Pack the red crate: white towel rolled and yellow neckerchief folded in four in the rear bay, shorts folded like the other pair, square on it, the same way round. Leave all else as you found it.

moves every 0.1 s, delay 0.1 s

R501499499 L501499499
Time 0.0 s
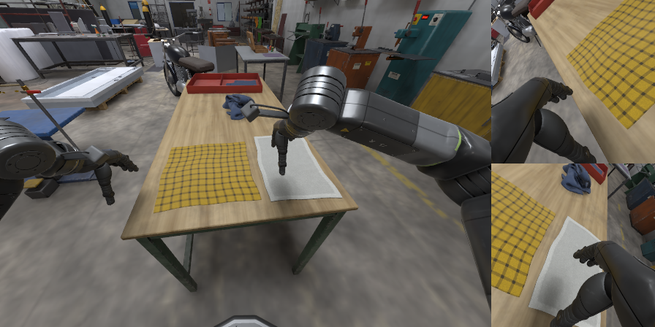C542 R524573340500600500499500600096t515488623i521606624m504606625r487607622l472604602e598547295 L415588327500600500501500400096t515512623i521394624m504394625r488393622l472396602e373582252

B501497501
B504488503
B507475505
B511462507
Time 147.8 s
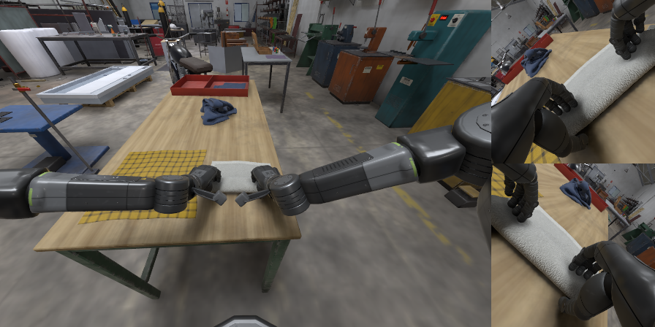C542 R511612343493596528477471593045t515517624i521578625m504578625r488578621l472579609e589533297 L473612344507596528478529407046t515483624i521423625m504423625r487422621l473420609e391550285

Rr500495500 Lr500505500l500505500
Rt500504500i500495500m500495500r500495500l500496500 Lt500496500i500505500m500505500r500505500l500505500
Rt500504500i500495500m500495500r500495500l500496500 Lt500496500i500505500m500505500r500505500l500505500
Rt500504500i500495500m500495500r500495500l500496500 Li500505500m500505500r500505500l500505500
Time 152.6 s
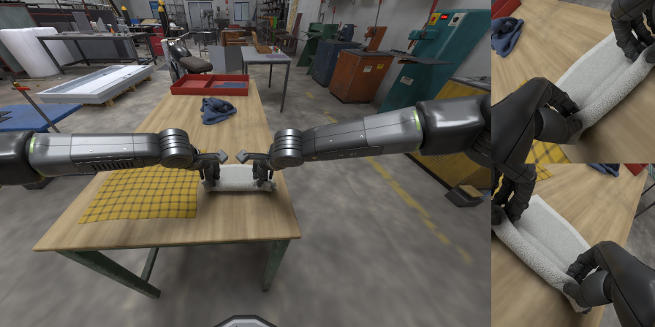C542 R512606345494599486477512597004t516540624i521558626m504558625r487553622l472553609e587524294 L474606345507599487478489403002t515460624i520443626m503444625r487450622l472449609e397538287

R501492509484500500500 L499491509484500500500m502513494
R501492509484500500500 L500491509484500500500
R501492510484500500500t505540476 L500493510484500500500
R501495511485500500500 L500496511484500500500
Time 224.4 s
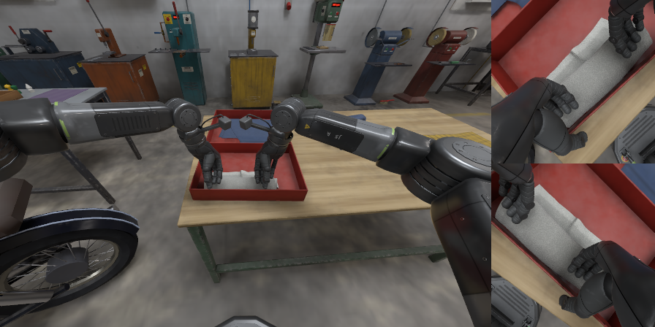C542 R514599338493582444478554581038t515521625i521573625m504573626r487574621l473576610e588550300 L475599338506583444477447419039t515480624i521427625m504426626r487426622l473424609e409530292

R501508498 L500508498
R500507498499500500500 L500507498
L500504498
R500501499
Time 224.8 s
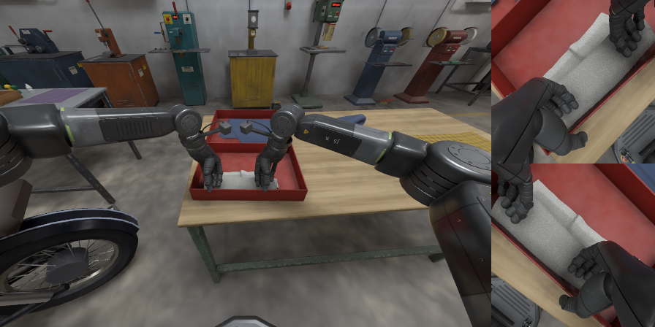C542 R514602338493582443478555581038t515521625i521573625m504573626r487574621l473576610e588552300 L475602338506582443477446419039t515480624i521427625m504426626r487426622l473424609e409532293

L500499499500500500500
hold
hold
R500499504501500500500 L500499504
R500499509 L500499509501500500500
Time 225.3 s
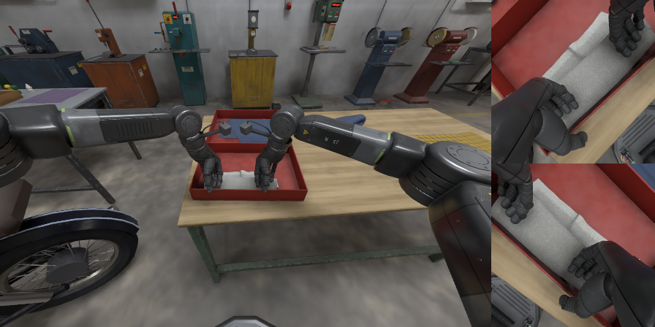C542 R514603338493582443478555581038t515521625i521573625m504573626r487574621l473576610e588552300 L475603338506582443477446419039t515480624i521427625m504426626r487426622l473424609e409532293

R500499511501500500500 L500500511
R500499511501500500500 L500499512501500500500e508501504
R500499511502500500500e494497502 L500499511501500500500
R500499511 L501499511502500500500
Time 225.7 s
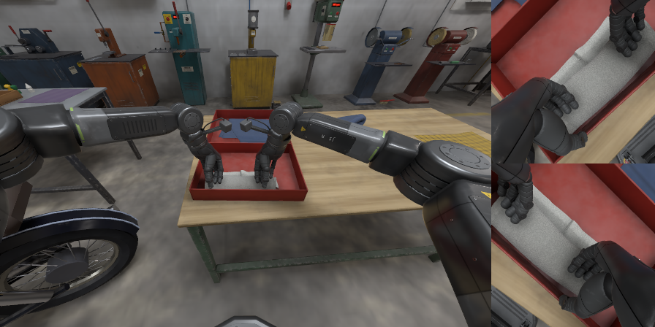C542 R514603343493583444478554582038t515521625i521573625m504573626r487574621l473576610e586552301 L475603342506582444477446419039t515480624i521427625m504426626r487426622l473424609e411533294

R501498511502500500500 L501499511502500500500
R500499511 L500499511502500500500
R500499511502500500500 L500499511
R500500511 L500500511501500500500
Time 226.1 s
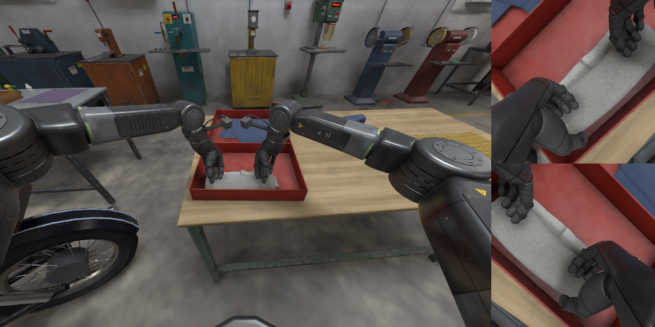C542 R514603348493584446478552583038t515521625i521573625m504573626r487574621l473576610e583551302 L475603347506584446477448418039t515480624i521427625m504426626r487426622l473424609e413534296

R501499511 L500500511502500500500
R501499510501500500500 L500499510
R500499506 L500498506
hold
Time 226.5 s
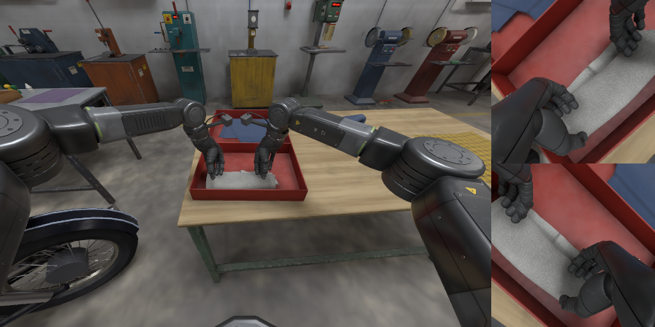C542 R514603353493584447478551583038t515521625i521573625m504573626r487574621l473576610e580551303 L475603352506585447477450417039t515480624i521427625m504426626r487426622l473424609e416535297

R500499499
hold
L500499499
R500498499505500500500 L500498499504500500500
R500496499512500500500 L500497499512500500500
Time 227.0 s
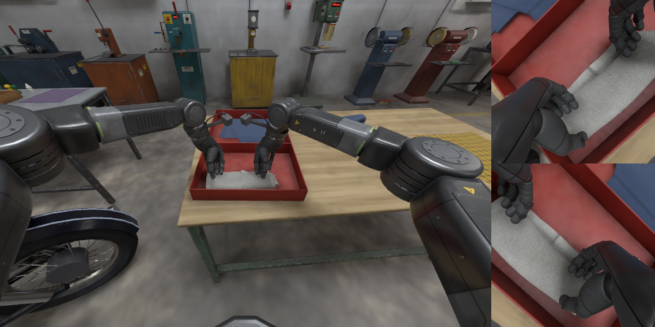C542 R514603353493585447478550584038t515521625i521573625m504573626r487574621l473576610e580551303 L475603352506585447477450417039t515480624i521427625m504426626r487426622l473424609e416536297

R501495498518501500500 L500495498518500500500e484483488
R501495496520501500500 L500494497520500500500
R500497495519500500500 L500495496519500500500
R500499496516499500500 L501499496516500499500
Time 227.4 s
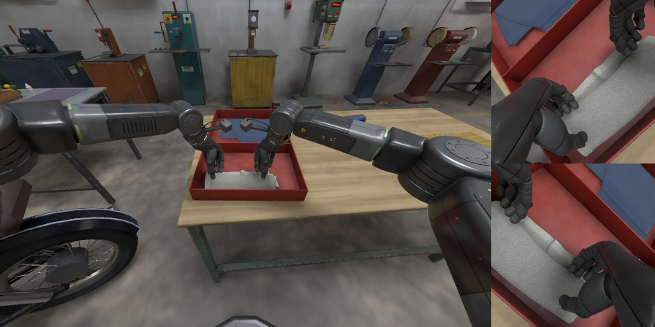C542 R514602353493594466479532593038t515521625i521573625m504573626r487574621l473576610e587550300 L475602353506594466477468408039t515480624i521427625m504426626r487426622l473424609e411530293

R500502496514500500500 L500501496515500499500
R500502495514500500500 L500503495514500500500
R500502494514500500500 L500502494514500500500e489501494
R500502494514500500500 L500502493514500500500e488508496
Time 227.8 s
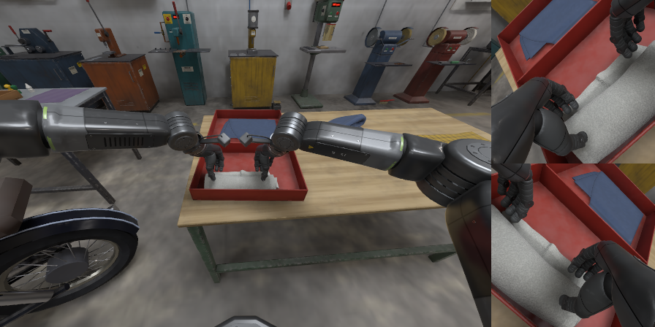C542 R514603353493599487479511597038t515521625i521573625m504573626r487574621l473576610e593549297 L475603352506599487476489403039t515480624i521427625m504426626r487426622l473424609e406526289

R500504495513500500500 L500503495513500500500e490510498
R500505496512500500500 L500505496512500500500e494507499
R500507496510500500500 L500507497511500500500
R500508496510500500500 L500508497510500500500
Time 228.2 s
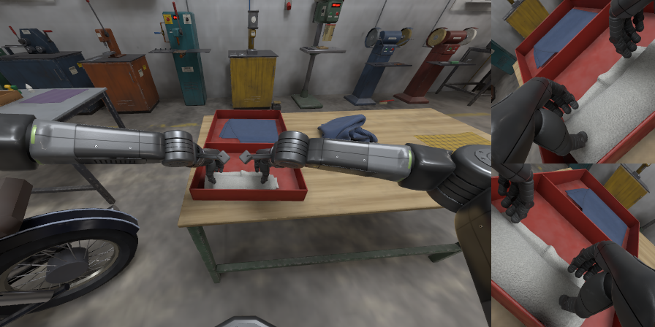C542 R514605352493600506479493597038t515521625i521573625m504573626r487574621l473576610e597551296 L475604352506600505476507403039t515480624i521427625m504426626r487426622l473424609e402529288

R500505497508500500500 L500505498508500500500
R500502498
hold
hold
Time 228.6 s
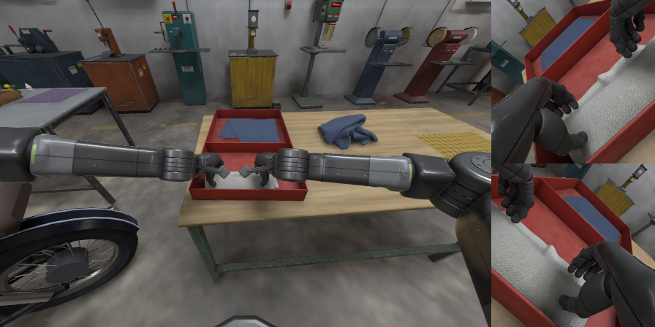C542 R514607351493598516479483596038t515520625i521573625m504573626r487574621l473576610e598554295 L475607351507599516476517404039t515480624i521427625m504426626r487426622l473424609e400532288

hold
R500499505t501499499 L501499504
R500499510 L501499510
R500499513 L500499513
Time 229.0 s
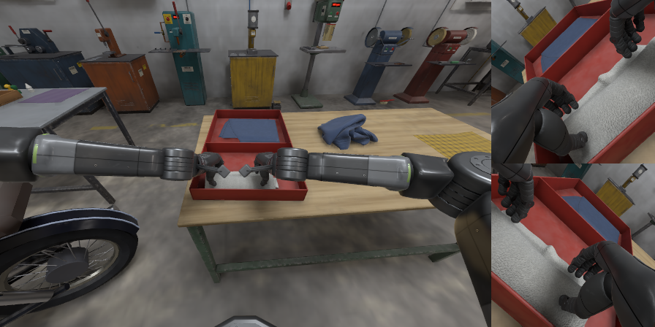C542 R514607353493599516479483596038t515520624i521573625m504573626r487574621l473576610e598554295 L475607352506599516476517404039t515480624i521427625m504426626r487426622l473424609e400532288

R500499513 L500498513e507499504
R501498513 L500498512e508497504
R501498512 L501498512
R501499512 L500499512
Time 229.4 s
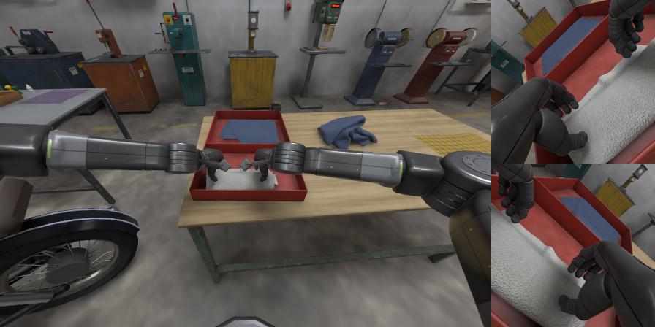C542 R514607358493599516479483596039t515519624i521573625m504573626r487574621l473576610e596554296 L475607358506599516476517404039t515480624i521427625m504426626r487426622l473424609e403532289

R500499513 L500499513
R500499513t499501501 L500499513
R500499512 L500499513
R500499512 L500499512
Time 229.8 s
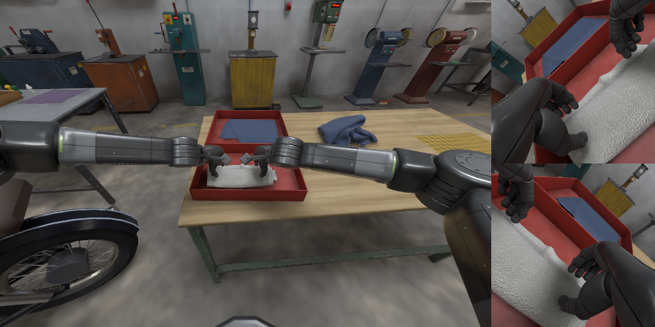C542 R514607364493599516479483596039t515519624i521573625m504573626r487574621l473576610e594554297 L475607364506599516476517404039t515480624i521427625m504426626r487426622l473424609e405533291

R500499512 L501499512
R501499512t500501500 L501499512
R501499513 L500499513
R500499513 L500499512e508500504
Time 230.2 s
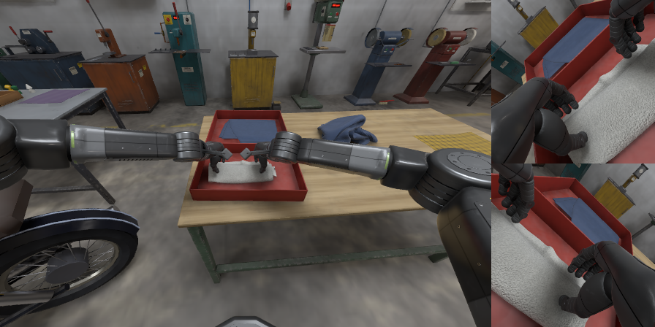C542 R514607369493599516479483596038t515520625i521573625m504573626r487574621l473576610e592554298 L475607369506599515476517404039t515480624i521427625m504426626r487426622l473424609e408533293

R500499512 L500499512e509501505
R500499512t500501499 L500499512e506504504
R501500511 L500500512e505509505
R500499507 Le504504503
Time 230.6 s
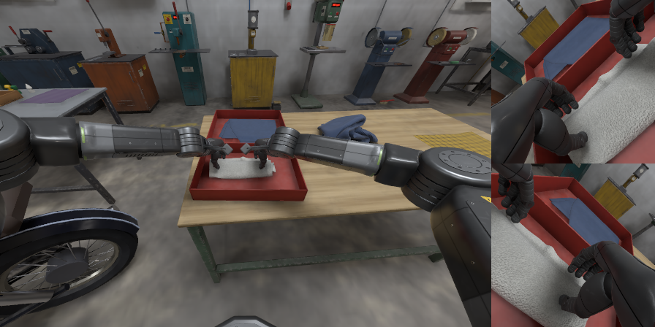C542 R514607375493599516479483596037t515521624i521573625m504573626r487574621l473576610e589555300 L475607374506599516476517404039t515480624i521427625m504426626r487426622l473424609e410534294

R500499502 L500499502
Rt500499500 L500498499
hold
hold
